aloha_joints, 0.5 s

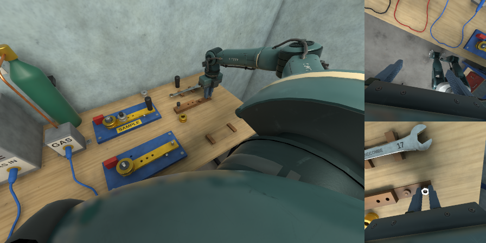R joints 72 72 -91 71 -90 72 -170, 445 -544 26, 0 -1 -100, -18 -98 1, 17. L joints 20 114 10 132 -53 96 -138, 259 327 326, 0 0 -100, 0 -100 0, 110. Torso joints 439. Base. Head -41 50. Camera 87 -50 512, 49 -42 -77, -66 -76 0
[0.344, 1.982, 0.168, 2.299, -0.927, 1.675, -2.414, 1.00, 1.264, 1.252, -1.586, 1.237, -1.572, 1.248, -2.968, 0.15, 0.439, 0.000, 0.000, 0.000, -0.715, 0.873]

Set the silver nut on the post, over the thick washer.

[0.346, 1.980, 0.166, 2.299, -0.927, 1.676, -2.414, 1.00, 1.295, 1.276, -1.571, 1.287, -1.584, 1.293, -2.941, 0.00, 0.439, 0.000, 0.000, 0.000, -0.714, 0.873]
